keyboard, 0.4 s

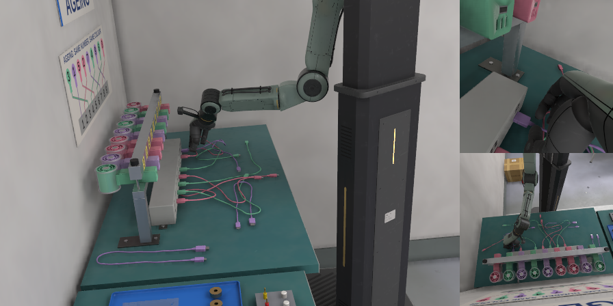R -193 692 1744, -30 95 -6, -9 3 100, 4, tips 22 40 129, 24 73 131, 8 52 88, -13 48 80. Base. Camera 713, -3 38 93, 100 7 0

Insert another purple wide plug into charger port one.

> d18 r24 s16 q2 x1 middle 0 1 1
